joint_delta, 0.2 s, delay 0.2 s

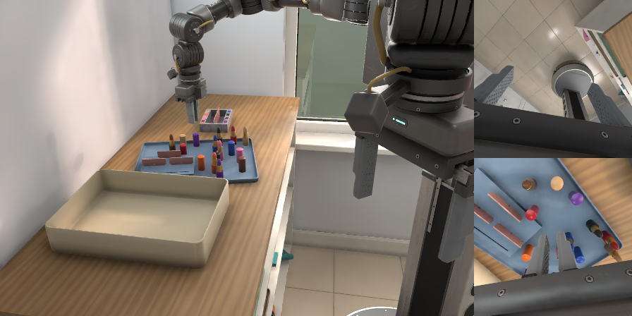R joints 94 71 -112 85 -71 3 -22, 444 -589 991, 0 0 -100, -80 -60 0, 13. L joints 132 35 -134 83 -78 35 129, 563 394 1259, 0 0 -100, 0 -100 0, 110. Torso joints 867. Base. Camera 868 658 1519, -37 -81 -46, -90 43 -3

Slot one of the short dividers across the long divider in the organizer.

R511409468498523511409501 L501499500498499502498500 T499 B500500500
